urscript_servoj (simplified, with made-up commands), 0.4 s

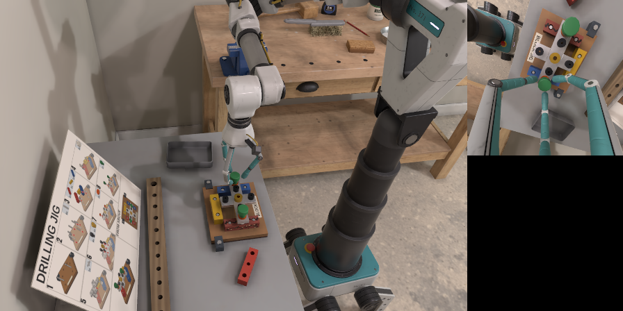R joints 68 38 -99 123 63 -81 100, 426 -66 102, 0 1 -100, 98 -20 0, 37, tips 0 -25 199, 21 12 199, -22 12 199. Torso joints 496. Camera 660 639 944, -21 -67 -72, -97 25 5
servoj([1.1893, 0.6580, -1.7221, 2.1486, 1.0956, -1.4200, 1.7506])
rq_move(202)
set_thumb([0.000, -0.025, 0.199])
set_index([0.021, 0.012, 0.199])
set_middle([-0.022, 0.012, 0.199])
set_torso([0.496])

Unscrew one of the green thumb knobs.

servoj([1.0824, 0.6521, -1.6055, 2.1452, 1.0548, -1.5116, 2.5832])
rq_move(215)
set_thumb([0.000, -0.020, 0.199])
set_index([0.017, 0.010, 0.199])
set_middle([-0.018, 0.010, 0.199])
